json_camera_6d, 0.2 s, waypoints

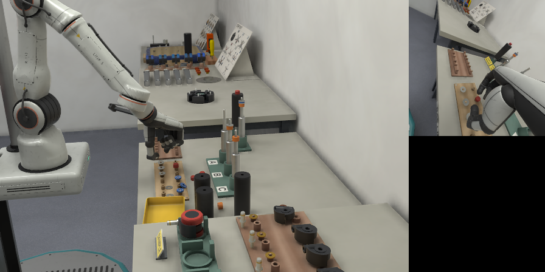R -146 71 1620, 5 93 38, 55 -34 76, 20, tips 25 38 155, 24 95 157, 9 62 105, -14 57 94, -30 55 84. Base. Camera 701, -3 -94 -35
{"arm": {"position": [-0.146, 0.071, 1.620], "rotation": [-0.831, -0.174, 0.528, 0.554, -0.337, 0.761], "gripper": 0.020, "thumb": [0.025, 0.038, 0.155], "index": [0.024, 0.095, 0.157], "middle": [0.009, 0.062, 0.105], "ring": [-0.014, 0.057, 0.094], "little": [-0.030, 0.055, 0.084]}, "base": [0.000, 0.000, 0.000]}

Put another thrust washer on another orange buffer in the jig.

{"arm": {"position": [-0.149, 0.087, 1.634], "rotation": [-0.831, -0.175, 0.528, 0.554, -0.337, 0.761], "gripper": 0.019, "thumb": [0.025, 0.038, 0.155], "index": [0.024, 0.095, 0.157], "middle": [0.009, 0.062, 0.105], "ring": [-0.014, 0.058, 0.093], "little": [-0.030, 0.055, 0.084]}, "base": [0.000, 0.000, 0.000]}
